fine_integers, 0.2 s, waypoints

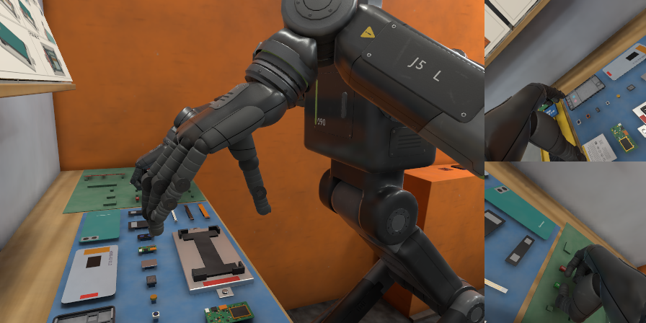R 483 -241 26, 5 0 -100, 100 -1 5, 4, tips 18 33 106, 18 61 107, 7 43 74, -10 40 66, -22 39 60. L 432 318 186, -1 0 -100, -100 0 1, 96, tips 15 12 123, 21 -106 124, 4 -106 125, -13 -107 122, -28 -104 102. Base. Camera 502 635 316, -30 -93 -23, -95 30 3
48260,-24144,2607,22042,21869,543,366,1784,3331,10614,1847,6054,10748,666,4340,7447,-990,4020,6565,-2152,3933,5959,43196,31835,18628,22191,-22177,-48,9600,1502,1197,12309,2112,-10565,12424,401,-10618,12530,-1257,-10691,12154,-2816,-10436,10223,0,0,0

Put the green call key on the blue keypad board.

48230,-24246,2595,22024,21883,596,366,1791,3324,10616,1848,6053,10742,666,4344,7461,-995,4017,6572,-2088,3935,5895,43193,31851,18630,22192,-22176,-56,9600,1502,1197,12309,2112,-10565,12424,401,-10618,12530,-1257,-10691,12154,-2817,-10436,10223,12,6,2
